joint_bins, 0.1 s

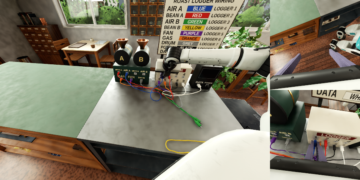R joints 117 71 -122 105 -121 71 79, 550 -488 946, 49 -38 -79, -61 -79 0, 12. L joints 94 97 -69 121 -70 98 -22, 327 392 1021, 16 -20 -97, -77 -64 0, 128. Torso joints 323. Base. Head -29 40. Camera 144 -41 1302, 67 -37 -64, -49 -87 0

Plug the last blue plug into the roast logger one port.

127 126 128 124 129 126 126 0 128 127 128 128 128 128 128 255 128 128 128 128 128 128
